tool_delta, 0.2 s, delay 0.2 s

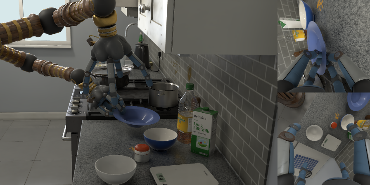R -64 305 1142, 17 97 16, 99 -16 -5, 195, tips 0 -110 179, 109 0 179, 0 109 179, -109 0 179. L -74 577 1628, 77 59 -23, -60 58 -55, 3, tips 0 9 178, 14 -2 177, 3 -14 178, -10 0 179. Camera 659, 1 28 96, 100 -3 0

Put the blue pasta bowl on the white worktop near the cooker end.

R500500500500500500500 L508577437495507506497t501475482i473506481m488531477r537499469
